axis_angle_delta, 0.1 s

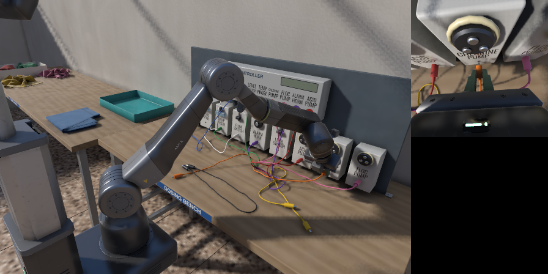R 705 -345 62, 59 0 -81, 0 -100 0, 13. Base. Camera -241 -637 615, 65 63 -43, 70 -71 1

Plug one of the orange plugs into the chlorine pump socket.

position: 1.0 0.0 0.1; rotation: -0.24 -0.95 -0.18 0.1; gripper: 0.0
